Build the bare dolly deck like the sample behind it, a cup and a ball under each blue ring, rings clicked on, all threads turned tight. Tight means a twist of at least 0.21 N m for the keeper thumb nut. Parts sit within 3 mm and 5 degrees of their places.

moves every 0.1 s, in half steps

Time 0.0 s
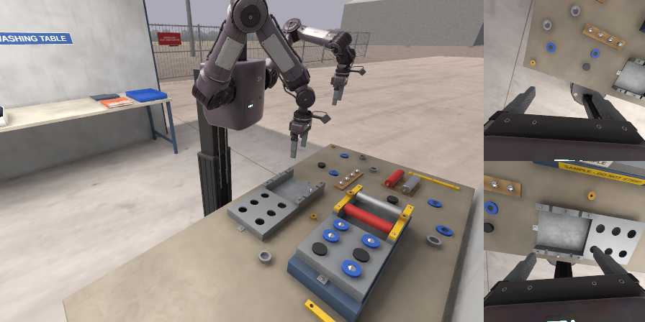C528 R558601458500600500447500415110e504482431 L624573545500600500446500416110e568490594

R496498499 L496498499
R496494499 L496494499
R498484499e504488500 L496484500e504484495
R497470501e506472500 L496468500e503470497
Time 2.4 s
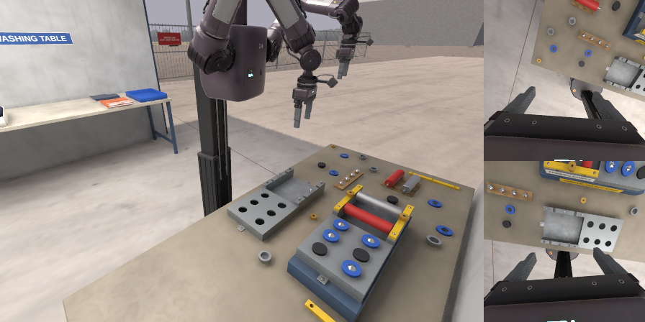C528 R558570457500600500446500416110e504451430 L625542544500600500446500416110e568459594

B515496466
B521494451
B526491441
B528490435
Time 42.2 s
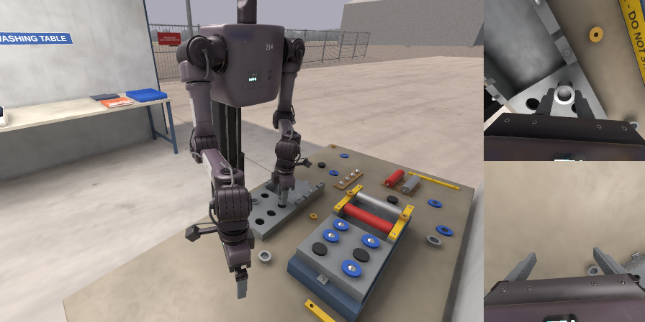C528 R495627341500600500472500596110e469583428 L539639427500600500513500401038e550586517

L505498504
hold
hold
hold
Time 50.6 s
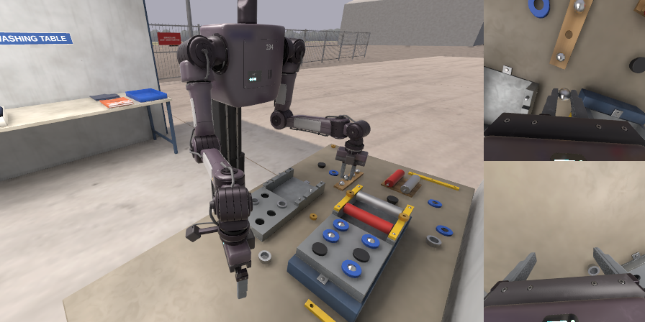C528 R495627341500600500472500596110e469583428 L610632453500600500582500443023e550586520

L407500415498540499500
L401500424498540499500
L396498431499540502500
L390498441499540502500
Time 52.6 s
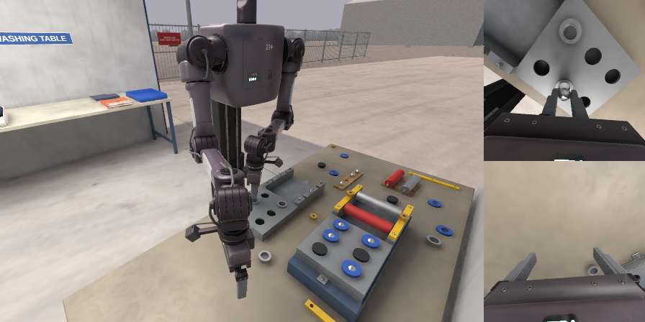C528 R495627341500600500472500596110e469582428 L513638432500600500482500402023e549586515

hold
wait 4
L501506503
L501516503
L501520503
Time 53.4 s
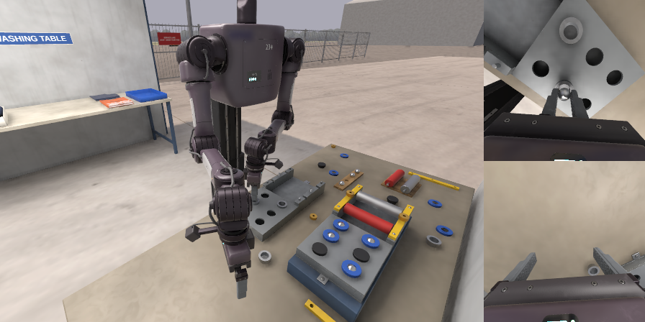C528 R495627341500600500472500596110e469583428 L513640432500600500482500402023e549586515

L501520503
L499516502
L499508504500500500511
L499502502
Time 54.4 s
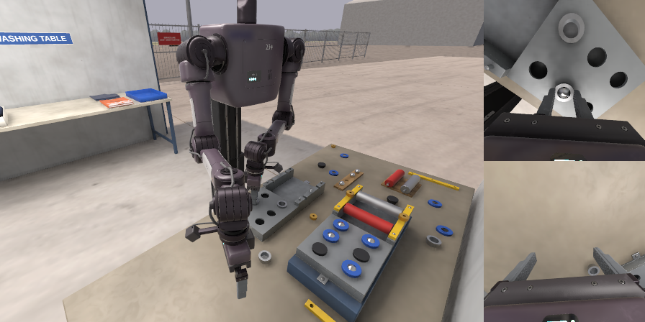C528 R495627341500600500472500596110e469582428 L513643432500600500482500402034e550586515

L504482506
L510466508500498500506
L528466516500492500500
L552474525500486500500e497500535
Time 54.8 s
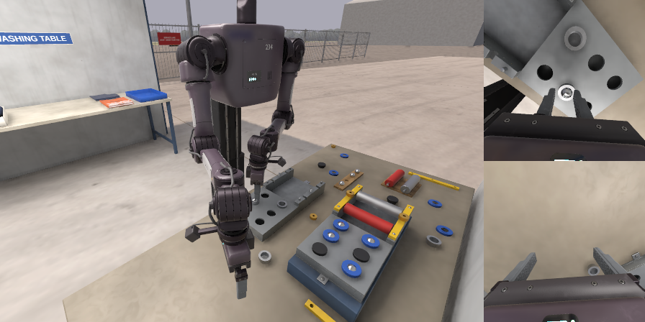C528 R495627341500600500472500596110e469582428 L517637434500600500486500401040e550586517

L579484538500480500500
L600494546500472500500
L611500551500466500500
L615500552500462500500
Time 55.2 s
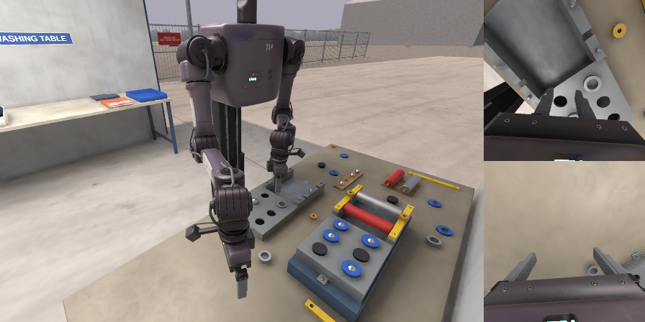C528 R495627341500600500472500596110e469582428 L539636444500600500509500400040e551585532

L615500552500458500500
L613500552500454500500
L613500552501450498500
L613500552501446498500
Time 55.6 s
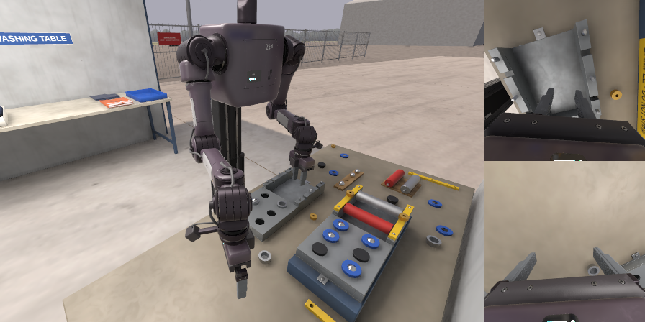C528 R495627341500600500472500596110e469582428 L564636455500600500543500410040e545582543

L615500552500444500500
L616500550500444500500
L614500550500444500500e465506464
L614500550501444498500e478510452
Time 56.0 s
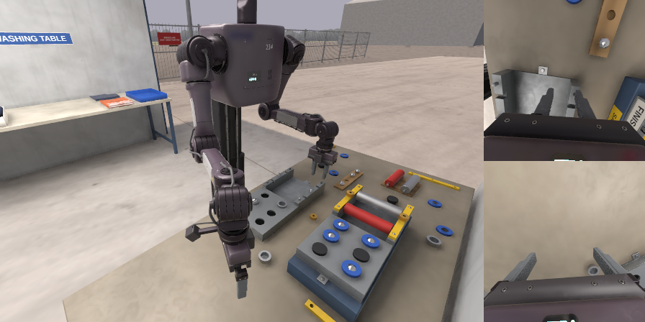C528 R495627341500600500472500596110e469583428 L589636467499600500576500436040e536581540

L614500550501446498500e497512447
L614500550500450500500e516514444
L614502550500454500500
L613500547500458500500
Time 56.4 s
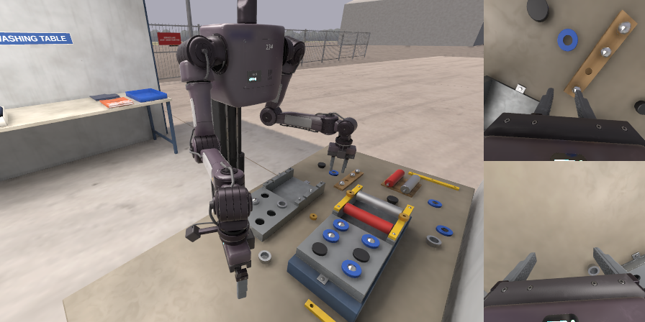C528 R495627341500600500472500596110e469582428 L615637478499600500595501468040e537584528

L605502544500464500500
L594506540500470500500
L577518533501478498500
L559530524499484497500
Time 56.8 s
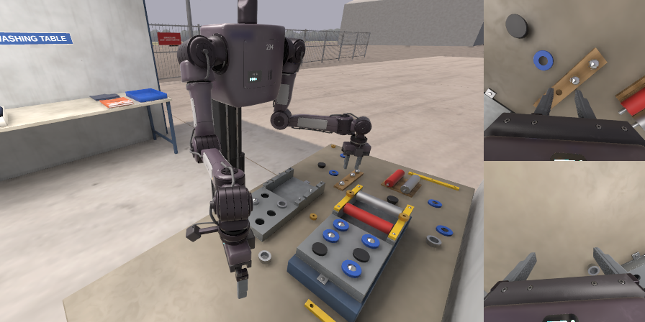C528 R495627341500600500472500596110e469583428 L634640487499600500599501488040e549586521

L539528516499490497500
L522518509500494500500
L510508506
hold
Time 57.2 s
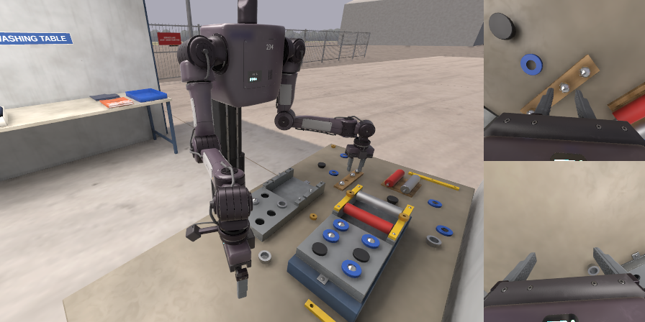C528 R495627342500600500472500596110e469583428 L639643489499600500600501492040e553586519

hold
hold
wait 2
L496500499
hold
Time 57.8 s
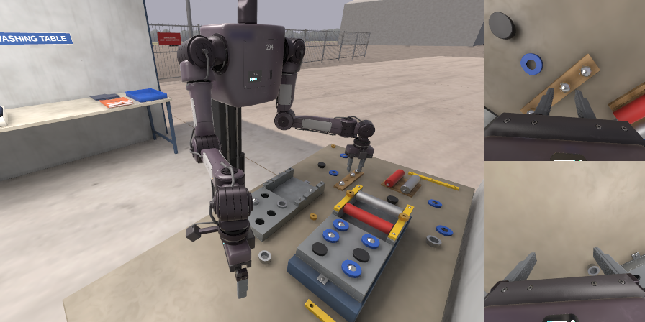C528 R495627342500600500472500596110e469583428 L638643488499600500600501492040e553586519

hold
hold
L500506504
L503516508
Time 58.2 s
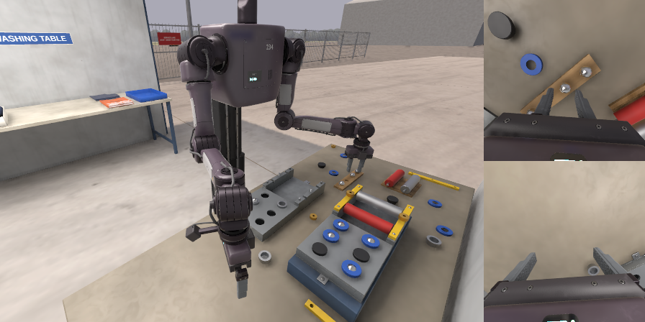C528 R495627341500600500472500596110e469583428 L638645489499600500600501492040e553586519

L502526505
L501530503
L499524502
L499514502
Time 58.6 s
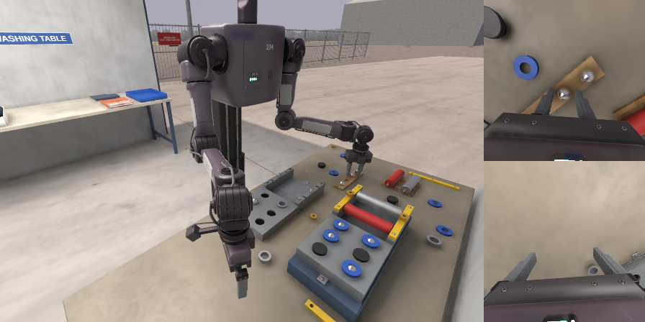C528 R495627341500600500472500596110e469583428 L639650489499600500600501492040e554586519

hold
L497500501501500498500
L497498501501500498473
hold
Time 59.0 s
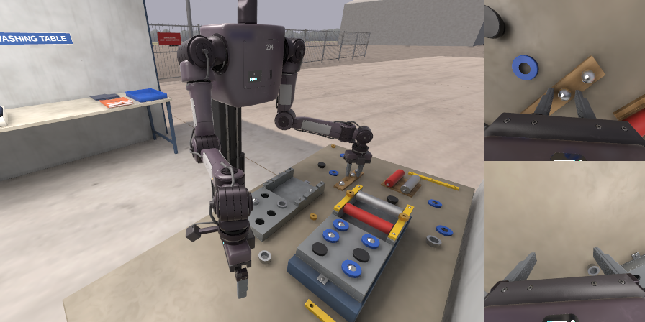C528 R495627341500600500472500596110e469583428 L639651489500600500600500492040e554586519

hold
hold
hold
hold
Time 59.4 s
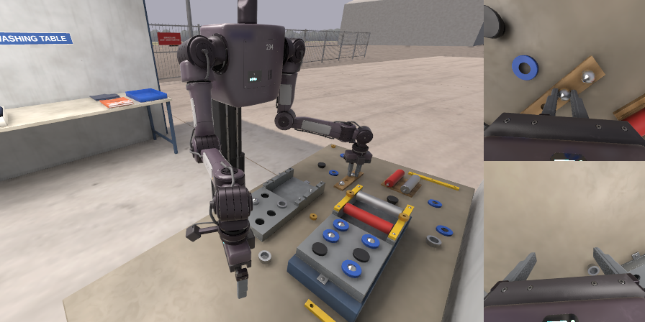C528 R495627342500600500472500596110e469583428 L639651489500600500600500492023e554586519

hold
hold
L498482499
L494462493500502500500
L481438477500510500500
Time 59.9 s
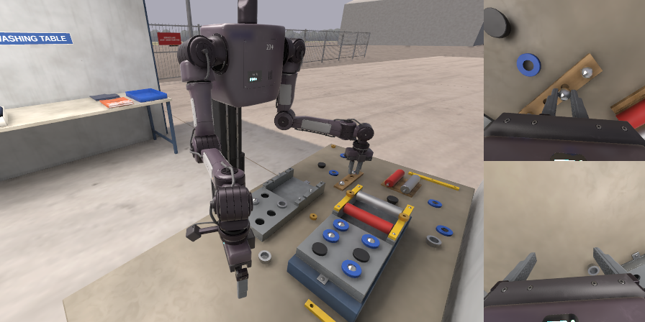C528 R495627342500600500472500596110e469583428 L638645487500600500600500490023e553586519

L466424461500520500500
L447434438500532500500
L432456421499540502500
L422478415499544502500e484500498
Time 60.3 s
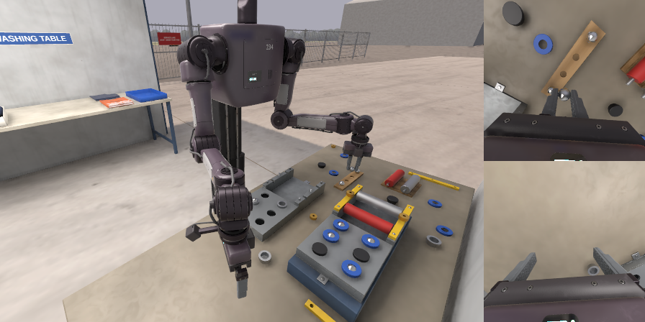C528 R495627342500600500472500596110e469583428 L626633473500600500594500465023e550586521

L416492415500546500500e485500500
L410498419500548500500
L406500424499548502500
L404498427497550501500
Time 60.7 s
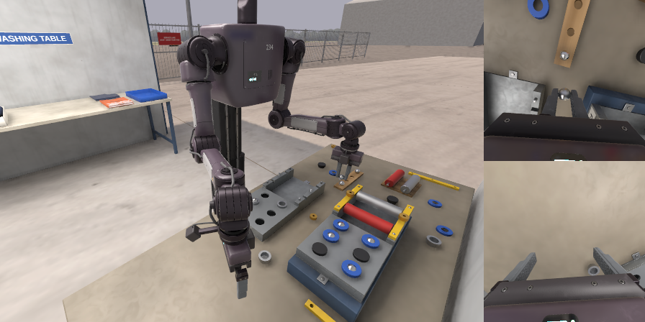C528 R495627341500600500472500596110e469583428 L606633454500600500575500434023e547586523

L401498430497550501500
L397500435500548500500
L395500441500548500500
L392500448499550502500
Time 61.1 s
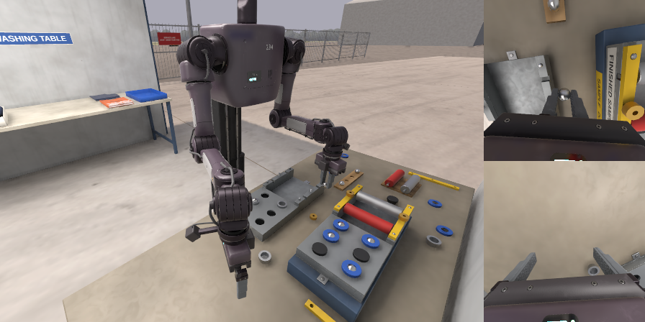C528 R495627341500600500472500596110e469583428 L586633442501600500550500413023e548586524

L387498453499550502500
L386498457499548502500
L387500464499546502500
L393500470497542501500
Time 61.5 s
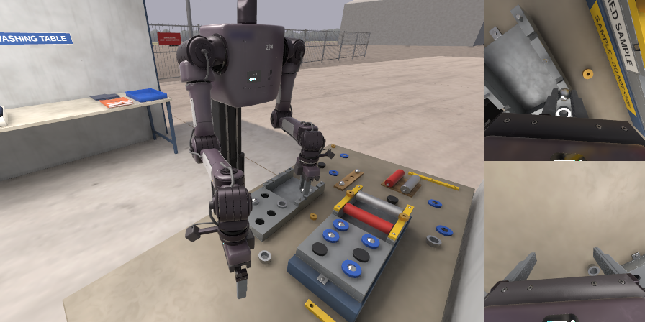C528 R495627341500600500472500596110e469583428 L558633431500600500511500401023e549586521

L404502477498538499500
L422512486500530500500
L439524491499522502500
L459524494499514502500
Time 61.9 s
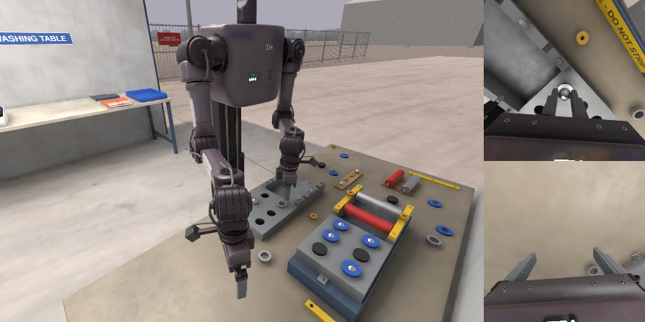C528 R495627341500600500472500596110e469583428 L542636427500600500490500401023e550586517

L477516497499508502500
L491508501
L497502503500502500500
hold
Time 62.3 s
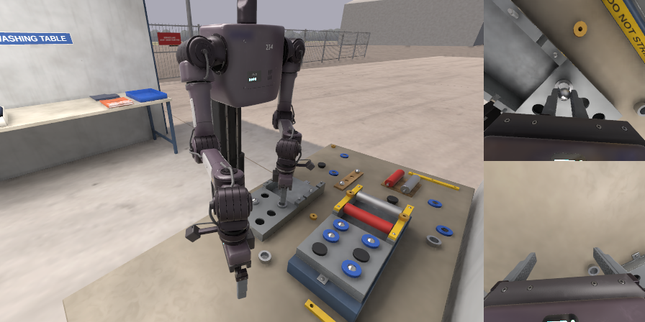C528 R495627341500600500472500596110e469583428 L540638427500600500487500401023e550586516

hold
hold
hold
L503498503
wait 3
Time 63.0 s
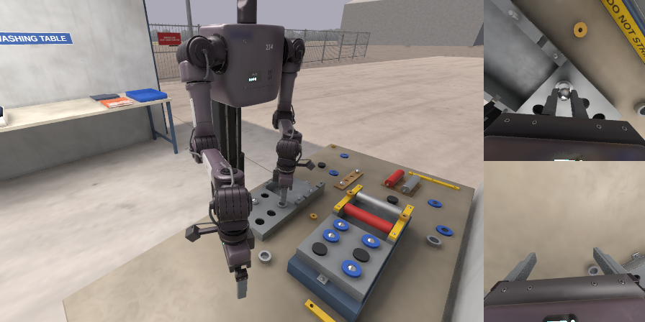C528 R495627341500600500472500596110e469583428 L540638427500600500487500401023e550586516

L500506504
L500516504
L499520504
L499518502
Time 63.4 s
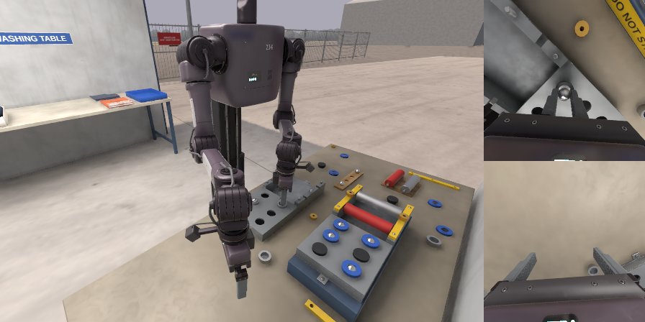C528 R495627341500600500472500596110e469583428 L540641427500600500487500401023e551586517

L499514502
L501508503500500500511
L501504503
hold
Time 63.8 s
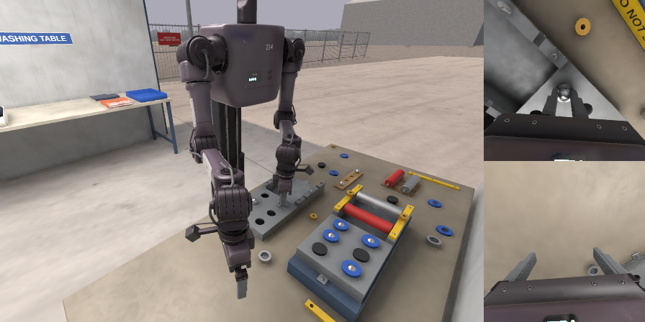C528 R495627341500600500472500596110e469583428 L540644427500600500487500401023e552586516

hold
hold
hold
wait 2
L502482505499498502500
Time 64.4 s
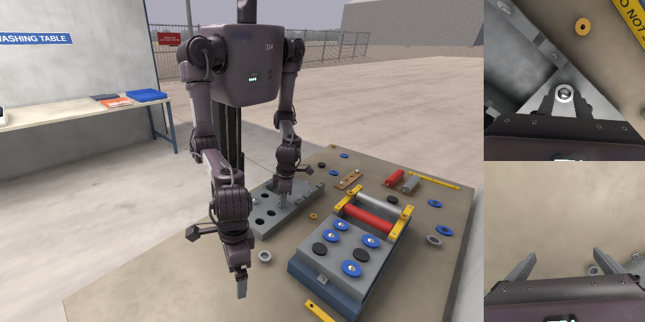C528 R495627341500600500472500596110e469583428 L540644427500600500487500401034e552586516

L509464506499496502526
L530458512498490499500
L553464517499482497500
L582478526500470500500e488500514
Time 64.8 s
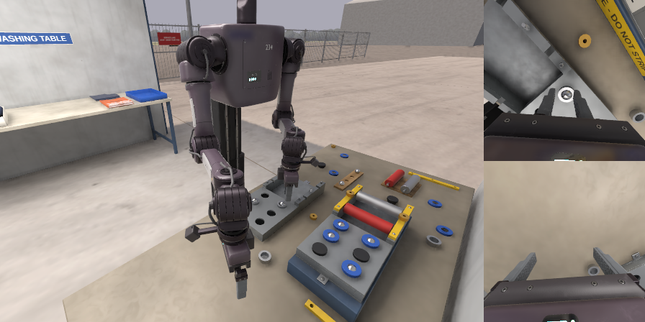C528 R495627341500600500472500596110e469583428 L546636429500600499495499400038e550586519

L604492535502462501500
L612500543500458500500
L615500546500454500500
L615500552500452500500
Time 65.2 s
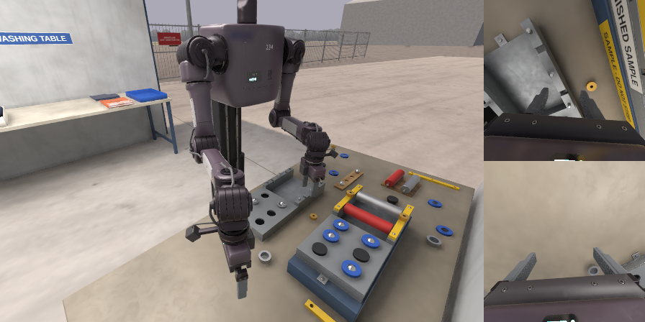C528 R495627341500600500472500596110e469583428 L570635437499600500526500404060e547586524

L611498557500452500500
L609498561501452498500
L605500566501452498500
L602500573501450498500
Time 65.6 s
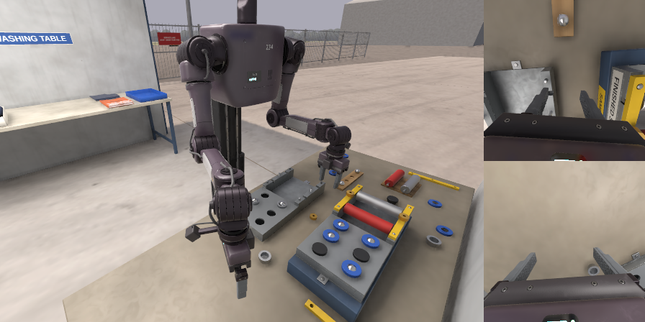C528 R495627341500600500472500596110e469583428 L594635450499600500559500420060e545586526

L599500576500450500500
L595498581500450500500
L591498586501450498500
L587500591501452498500
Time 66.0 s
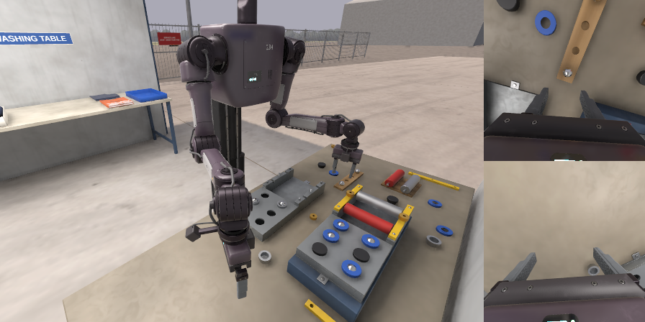C528 R495627341500600500472500596110e469583428 L615635468499600500585500448060e544586524

L581504595501452498500
L575508599501452498500
L571512604501452498500
L565518608500454500500
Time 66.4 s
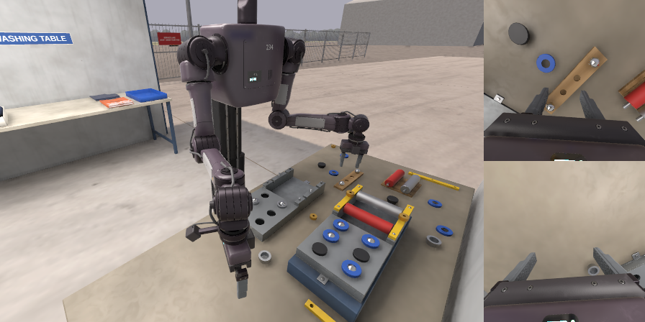C528 R495627341500600500472500596110e469583428 L632637490500600500598500482060e547586521

L559524610500456500500
L554526612501456498500
L551528615501456498500
L544526617501458498500
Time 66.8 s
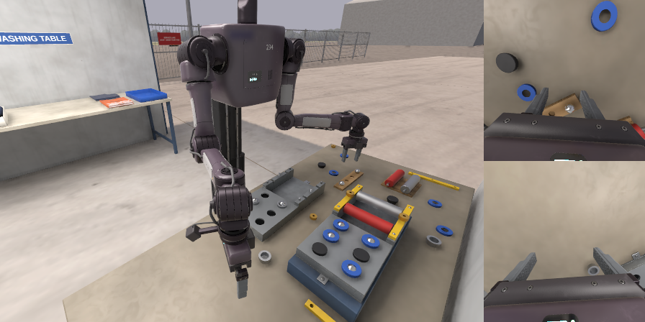C528 R495627341500600500472500596110e469583428 L643642511500600499599500512060e554586519

L539522617500460500500
L532520610502464501500
L525516598503470499500
L519512583501476498500
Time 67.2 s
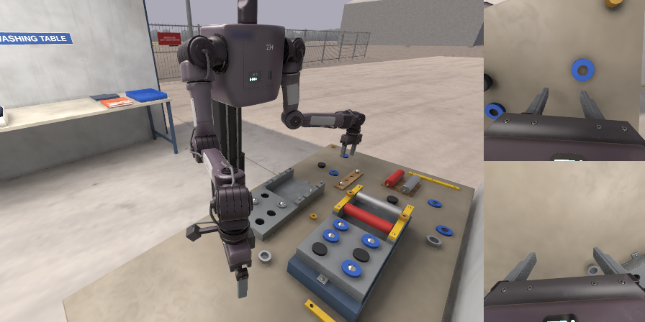C528 R496627342500600500472500596110e469583428 L651648539500600500591501542060e563585521

L513508565500482500500
L506504543501488498500
L503502525501492498500
L500500511
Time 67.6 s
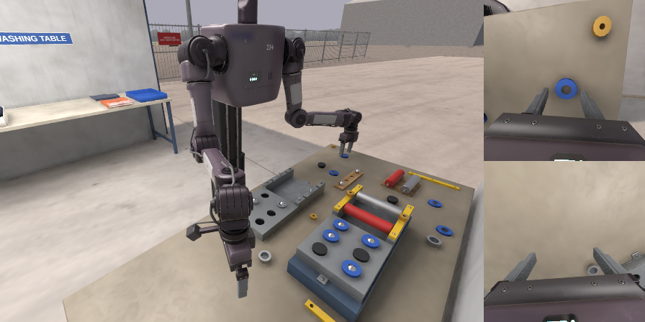C528 R496627342500600500472500596110e469583428 L653649549500600499586500552060e568585522

hold
hold
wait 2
L496498500
L494498500
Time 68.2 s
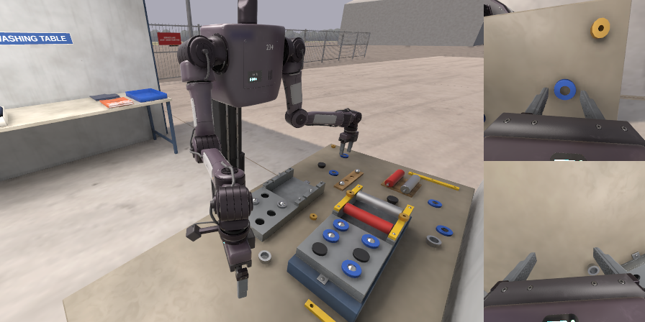C528 R495627342500600500472500596110e469583428 L653649549500600499586500552060e568585523

hold
hold
hold
L501510503
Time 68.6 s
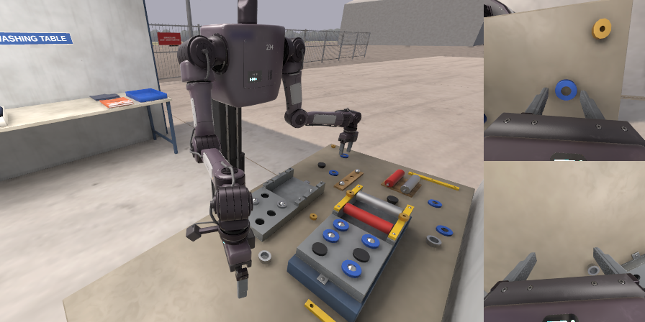C528 R495627342500600500472500596110e469583428 L653649549500600500586500552060e567585523

L505522504502500501500
L504524501
L500518500
L497510501
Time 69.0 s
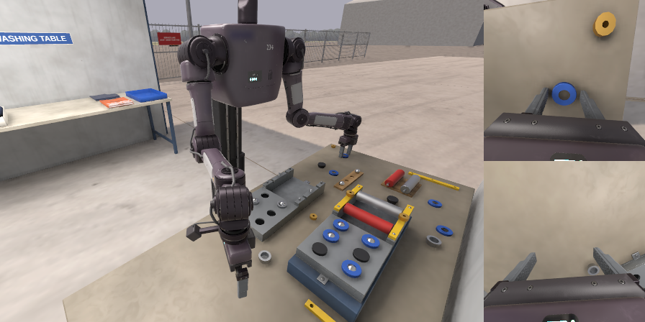C528 R496627342500600500472500596110e469583428 L654654550500600500586500552060e569584523

hold
hold
L498498499500500500475
hold
hold
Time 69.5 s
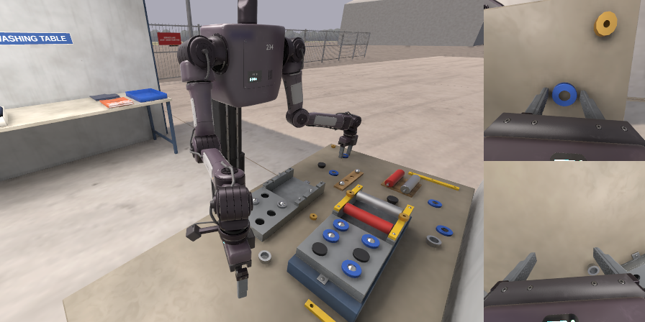C528 R495627342500600500472500596110e469583428 L654655549500600500586500552058e569584523

hold
hold
hold
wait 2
L498480495498502499500
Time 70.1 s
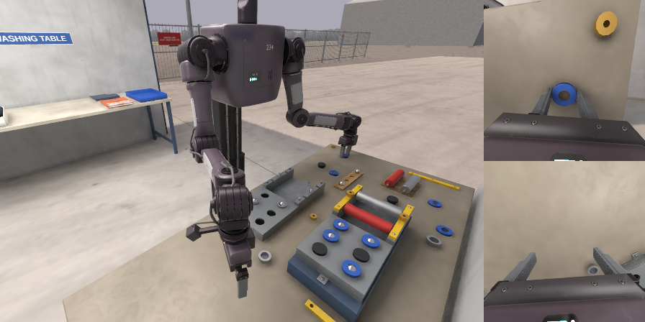C528 R495627342500600500472500596110e469583428 L654655549500600500586500552046e569584523

L497458481498504499500
L492432456500512500500
L487416430500520500500
L481422406500530500500
